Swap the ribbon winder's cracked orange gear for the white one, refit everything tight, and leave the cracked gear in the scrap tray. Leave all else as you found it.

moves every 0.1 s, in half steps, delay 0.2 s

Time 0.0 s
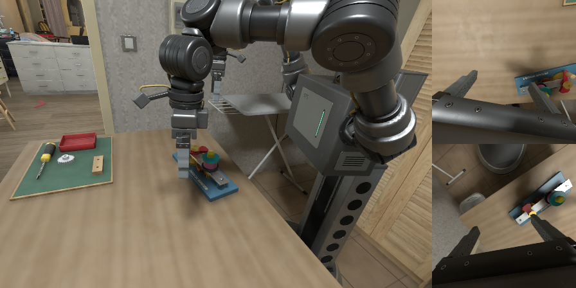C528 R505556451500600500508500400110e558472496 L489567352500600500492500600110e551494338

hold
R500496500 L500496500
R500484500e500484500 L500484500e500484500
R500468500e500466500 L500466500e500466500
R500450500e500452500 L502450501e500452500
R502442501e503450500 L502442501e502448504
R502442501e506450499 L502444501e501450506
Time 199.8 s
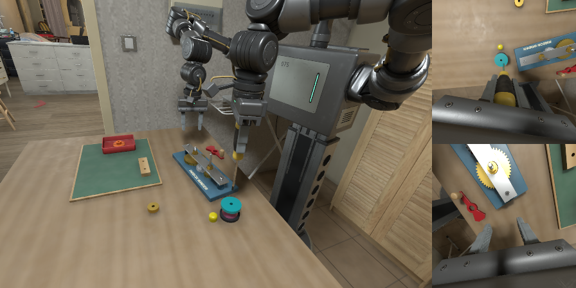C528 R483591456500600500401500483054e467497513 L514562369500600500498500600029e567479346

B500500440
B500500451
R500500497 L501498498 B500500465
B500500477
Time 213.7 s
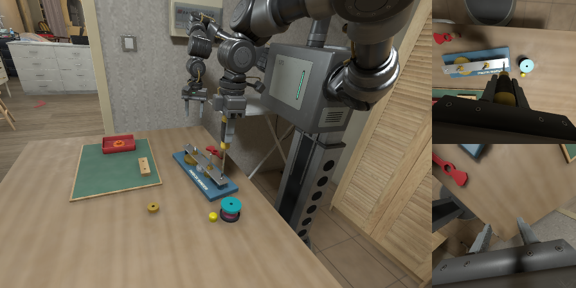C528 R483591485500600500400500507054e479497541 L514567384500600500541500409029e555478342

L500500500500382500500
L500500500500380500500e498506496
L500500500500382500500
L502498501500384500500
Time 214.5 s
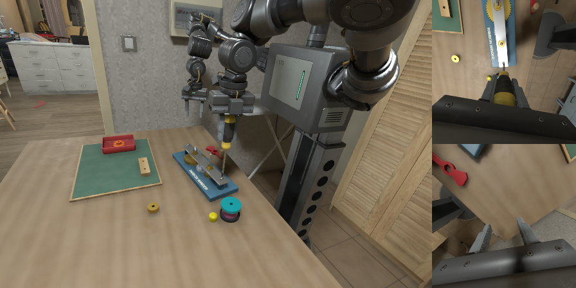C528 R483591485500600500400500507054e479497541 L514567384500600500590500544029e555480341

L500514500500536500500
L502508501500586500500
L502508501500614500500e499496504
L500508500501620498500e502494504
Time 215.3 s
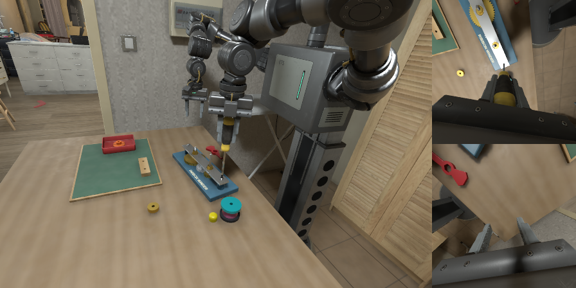C528 R483591486500600500400500507054e479497541 L514568384500600499597500474029e554480342

L500508500501622498500e502496501
L500508500501622498500e502496501
L500508500501620498500e502496501
L501508498503622500500e502496501
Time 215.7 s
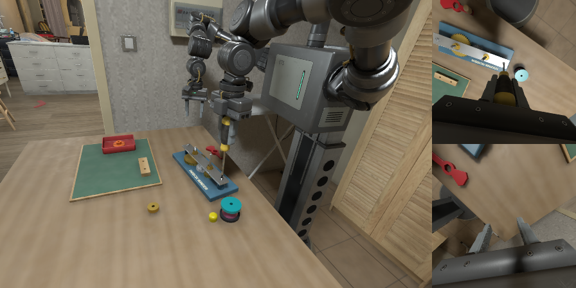C528 R483591486500600500400500507054e479497541 L514568384500600499548500412029e555478343

L503508500503620500500
L502508501501620498500
L502508501501620498500
L500508500501620498500e499496504
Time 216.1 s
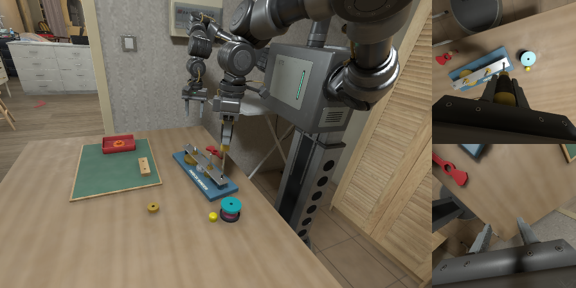C528 R483591486500600500400500507054e479497541 L514568384499600500471500404029e555477343

L500508500501622498500e502494504
L500508500501622498500e501494506
L502508501501620498500e499496504
L502508501501620498500e500496503
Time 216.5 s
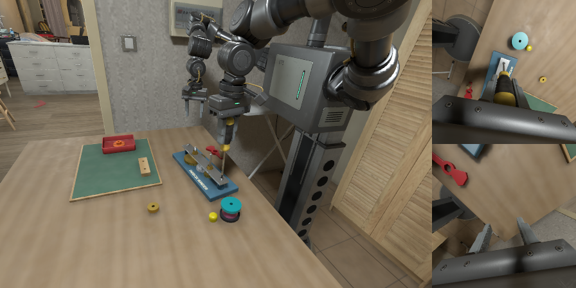C528 R483591486500600500400500507054e479497541 L514568384500600499411499454029e555475344

L502508501501620498500e499496504
L502508501501622498500e500496503
L502508501501620498500e500496503
L500508500501614498500e499496502
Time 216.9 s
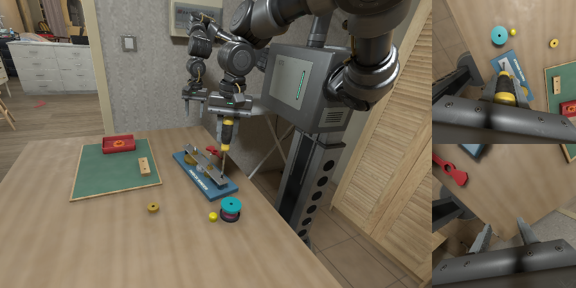C528 R483591486500600500400500507054e479497541 L514569385500600499405500531029e556474346

L500508500501578498500
hold
hold
hold
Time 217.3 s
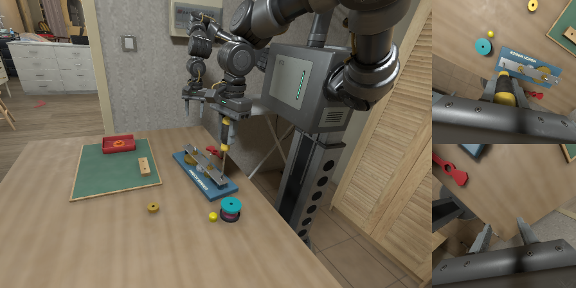C528 R483591486500600500400500507054e479497541 L514569385500600499441500581029e556473346

L501498498
L501490498503496500500
L501488498501458498500
L502492501500416500500
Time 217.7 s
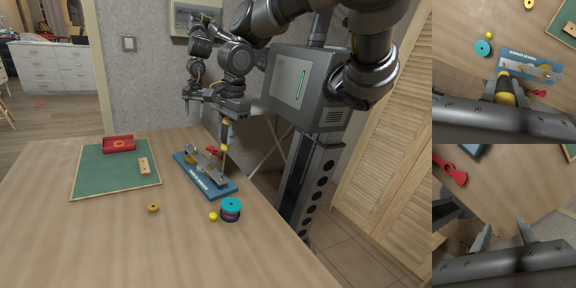C528 R483591485500600500400500507054e479497541 L514568384500600500441500581029e557473346

L502496501500388500500e500504497
L499498502500384500500
L498500499500380500500
L500500500500380500500
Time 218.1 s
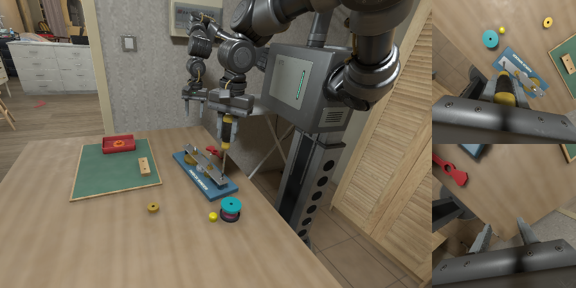C528 R483591485500600500400500507054e479497541 L514567385500600500404500529029e557473345

L501500498500382500500e498508496
L501498498500382500500
L500500500498382499500
L502500501498382499500e497506498
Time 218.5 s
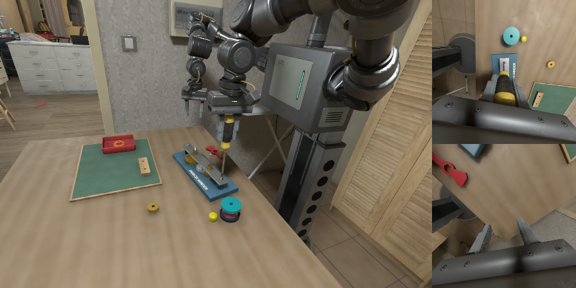C528 R483591485500600500400500507054e479497541 L514567384500600500413500451029e556475344

L502500501500382500500
L501498498500382500500
L501498498500382500500e498506496
L500500500500380500500
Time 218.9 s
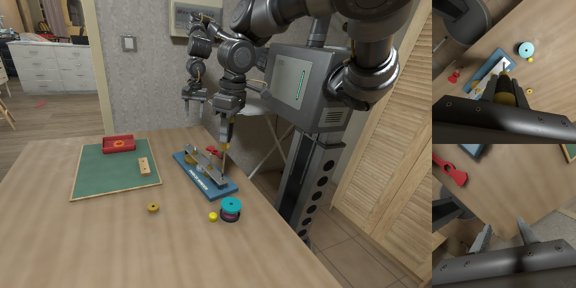C528 R483591485500600500400500507054e479497541 L514567384500600500473500404029e556477343

L502500501500384500500
L502500501500382500500e498506499
L500500500500380500500
L500500500500380500500
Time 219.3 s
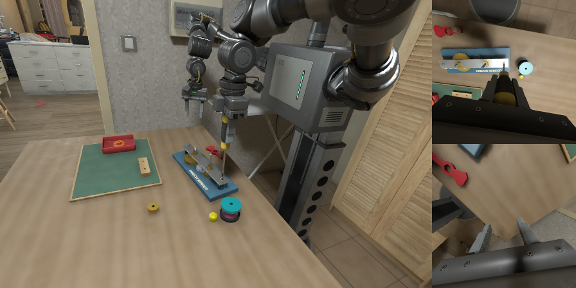C528 R483591485500600500400500507054e479497541 L514567384500600500559500419029e556478342

L502498501500382500500e497506498
L502498501498384499500
L502500501501382498500
L499500502501382498500e497508498
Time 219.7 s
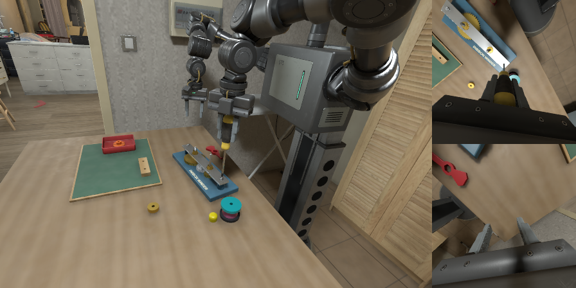C528 R483591485500600500400500507054e479497541 L514567384500600500599500485029e555479341

L500500500500380500500
L500500500498390499500
L502510501500426500500
L500518500500474500500
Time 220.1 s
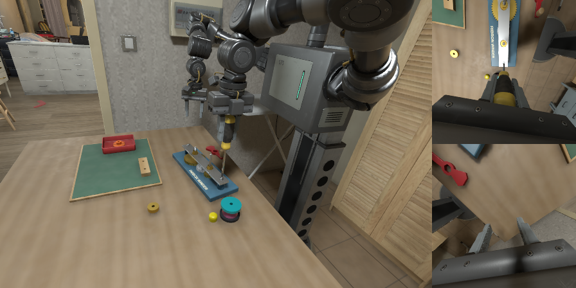C528 R483591485500600500400500507054e479497541 L514567384500600500586500551029e554481341

L500516500500538500500e497502500
L502508501501586498500e500494503
L502508501500612500500e502494504
L500508500501618498500e502498501
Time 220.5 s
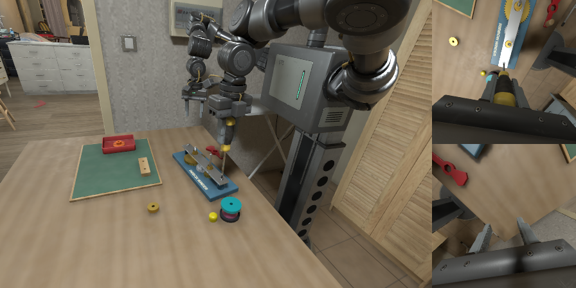C528 R483591486500600500400500507054e479497541 L514569384500600500591500541029e554481341

L501508498501620498500e502498501
L501508498501622498500e500498500
L501508498503624500500e502498501
L500508500501620498500e500496503
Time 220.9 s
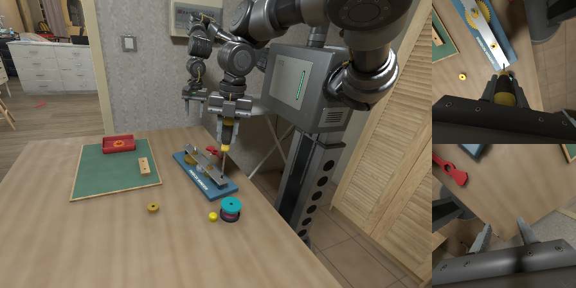C528 R483591486500600500400500507054e479497541 L514569384500600499593500464029e554480341

L500508500501620498500e500496503
L502508501501622498500e499498502
L500508500501622498500e500498500
L500508500501622498500e499498502
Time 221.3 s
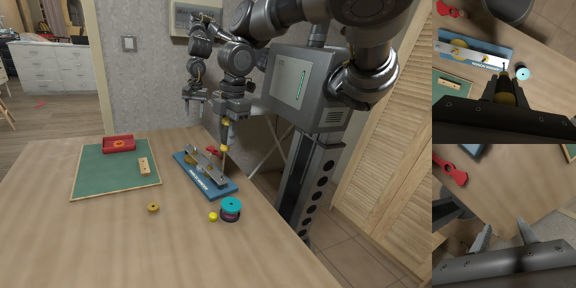C528 R483591486500600500400500507054e479497541 L514569384500600499530500405029e555479342

L500508500501622498500e500496503
L502508501501622498500e500496503
L502508501501620498500e500496503
L502508501501620498500e502496501
